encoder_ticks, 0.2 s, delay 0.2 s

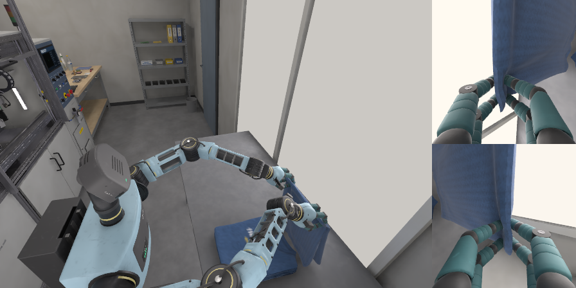R joints 105 11 -104 57 62 -51 60, 762 -59 1159, 83 3 -56, 56 2 83, 3, tips 17 -7 130, 19 12 132, -19 13 133, -19 -6 129. L joints 105 25 -102 69 -123 53 -119, 754 150 1158, 83 3 -55, -55 -2 -83, 0, tips 19 4 129, 19 -12 133, -19 -11 133, -19 7 131. Torso joints 729. Base. Camera 285 -431 1810, 17 81 -56, 98 -20 1
3241,2169,864,2695,2758,1467,2726,3,17,-7,130,19,12,132,-19,13,133,-19,-6,129,3240,2334,887,2834,653,2656,697,0,19,4,129,19,-12,133,-19,-11,133,-19,7,131,729,0,0,2048

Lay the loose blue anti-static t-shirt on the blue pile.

3255,2255,847,2897,2679,1421,2859,0,19,21,112,19,-31,100,-19,-31,100,-19,30,101,3247,2411,870,3007,591,2702,800,0,18,-20,114,19,32,98,-19,33,98,-19,-32,98,729,0,0,2048
